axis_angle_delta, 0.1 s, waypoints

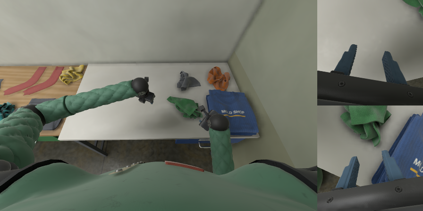R 475 -281 960, 53 -4 -85, 64 -63 44, 44. L 590 71 986, 24 -11 -96, -42 -91 0, 49. Base. Head 0 58. Camera 127 1 1676, 53 0 -85, 0 -100 0

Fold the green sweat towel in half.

right position: 0.6 1.4 -1.4; rotation: -0.54 -0.59 0.60 8.4
left position: 0.0 0.0 0.0
base: 0.0 0.0 0.0
head: 0.9 -0.2
